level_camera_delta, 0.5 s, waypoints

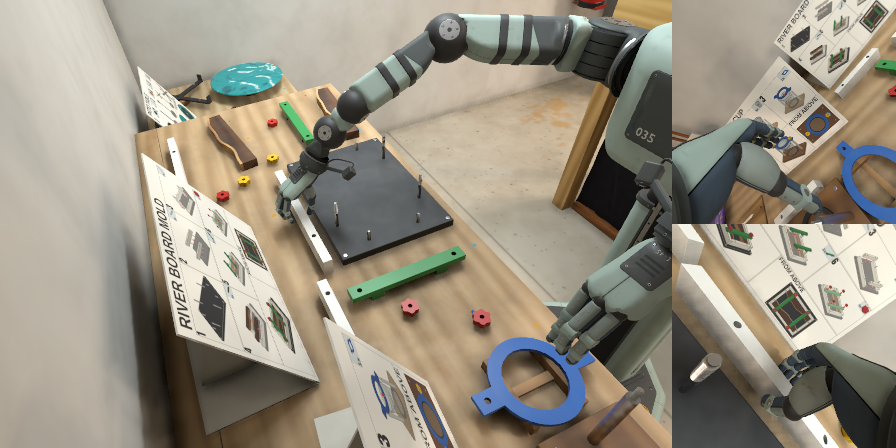R -129 650 715, -1 100 -1, -88 -2 -47, 33, tips 13 17 104, 18 62 105, 3 63 105, -10 63 102. L 254 422 262, 0 100 0, 92 0 39, 81, tips 13 10 103, 18 -89 104, 3 -89 105, -11 -90 102. Base. Camera 681, -5 69 72, 100 7 0

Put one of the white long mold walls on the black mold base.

R501501500500500500489t500505501i500494500m500494500r500495500 L501500500500501500500 B500500500
